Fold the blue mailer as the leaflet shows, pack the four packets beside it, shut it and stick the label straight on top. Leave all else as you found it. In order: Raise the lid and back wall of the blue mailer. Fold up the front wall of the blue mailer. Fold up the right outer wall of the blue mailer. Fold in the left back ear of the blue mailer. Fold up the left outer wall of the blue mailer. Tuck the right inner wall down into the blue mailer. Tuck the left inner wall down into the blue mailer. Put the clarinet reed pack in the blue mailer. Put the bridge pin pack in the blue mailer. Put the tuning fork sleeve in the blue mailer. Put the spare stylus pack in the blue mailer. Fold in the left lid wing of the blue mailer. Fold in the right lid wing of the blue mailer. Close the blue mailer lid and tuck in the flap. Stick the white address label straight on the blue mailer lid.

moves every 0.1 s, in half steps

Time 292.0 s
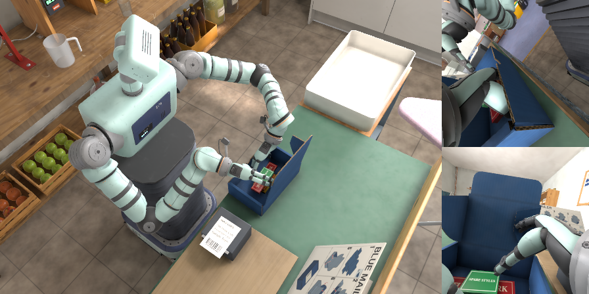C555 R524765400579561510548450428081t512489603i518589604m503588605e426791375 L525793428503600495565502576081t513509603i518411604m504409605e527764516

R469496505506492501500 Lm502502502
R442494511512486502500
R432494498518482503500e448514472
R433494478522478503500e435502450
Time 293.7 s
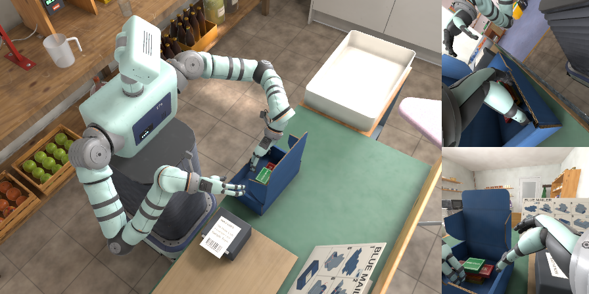C555 R499753388570559540566467433071t512496604i518577605m503582605e406787356 L524782428504600496565501576081t514506603i518411604m505412606e529759516

R510416471497492520500i500486500m500488500e558402438 L501390506t499504500
R528418474496490526500t501507501i500494500m500488500 L532430531493496505500m498498499
R542420478496490530500t501505499i500495500m500489500 L566472560484490510500e485502560
R551422485495490532500t500502498i500497500m500495500 L582492575480488509500
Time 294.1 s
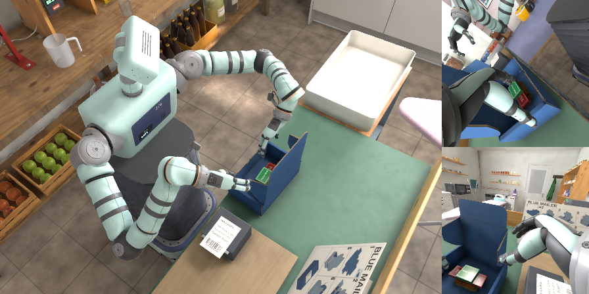C555 R506736382553573543577480439049t513506605i518568605m503568605e420763345 L534770437500599488561509579081t513510603i518411604m503410605e530750522

R553430496494492529500t500506499m500496500 L585500578478488509500
R562444517491500521500t500501500i500497500m500498500 L583500577478488511500
R575458540489508517500t500508500i500493500m500495500 L577500568478488511500
R581464551488510514500t500504500i499500500m500499500e590430562 L551502526476488511500
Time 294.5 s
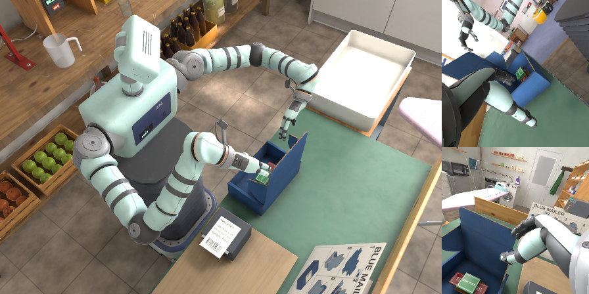C555 R521725387540584537579489439039t513511605i518562605m503564605e437740348 L551770451494595471553528580081t513510603i518411604m503410605e525753535

R583466553488510512500t500506500i500498500m500498500 L519508483474490510500
R583470551488510512500t500501500i500504500m500502500 L497526465478492509500
R578472546488508512500i500502500 L489542468485494504500
R546482531493506505500 L489538480
